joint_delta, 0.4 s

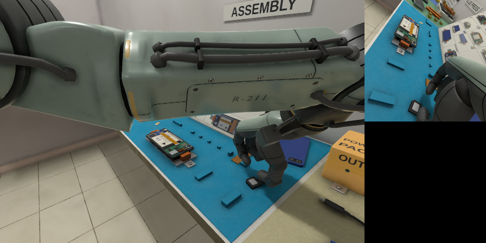R joints 15 25 64 37 -93 -103, 615 -20 32, 8 0 -100, 5 100 1, 16, tips 22 32 129, 23 81 131, 8 52 89, -14 48 80. Torso joints 782. Camera 374 -263 301, 29 86 -43, 94 -34 -4

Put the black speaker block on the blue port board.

R500502491497506494500t500499500i500500500m500500499r500500500
